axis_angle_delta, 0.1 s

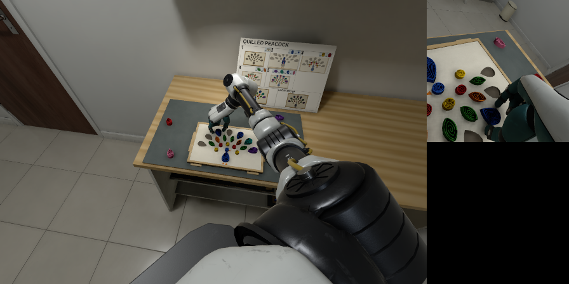R 471 -443 34, 0 0 -100, 44 90 0, 20, tips 15 22 125, 15 71 125, 7 43 70, -10 41 63, -21 40 57. Base. Head -40 52. Camera 56 -54 700, 45 -40 -80, -65 -76 1

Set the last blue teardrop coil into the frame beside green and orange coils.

position: 0.0 0.0 0.3; gripper: 2.1; thumb: 0.0 0.1 0.0; index: -0.1 0.3 0.0; middle: -0.1 0.1 0.3; ring: 0.0 0.0 0.2; little: 0.0 0.0 0.2
